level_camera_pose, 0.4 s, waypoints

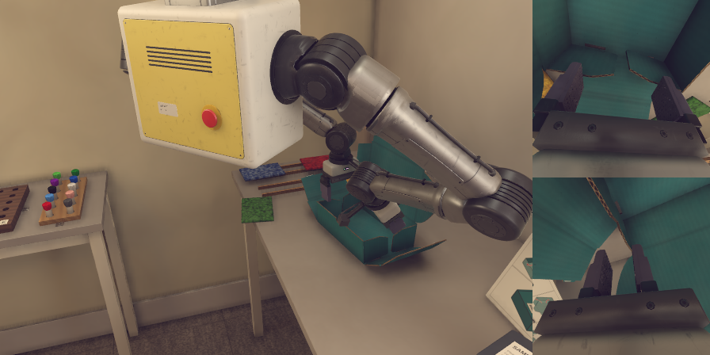R 286 652 1043, 48 83 29, -29 -16 94, 29. L 185 681 1272, 0 100 0, -90 0 -43, 90. Base. Camera 1565, -3 44 90, 100 6 0
R572663511548583529471484594029 L546670568500600500410500457090 B500500500

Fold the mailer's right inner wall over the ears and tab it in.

R573658503530585544529448581029 L546672568501600500410501457090
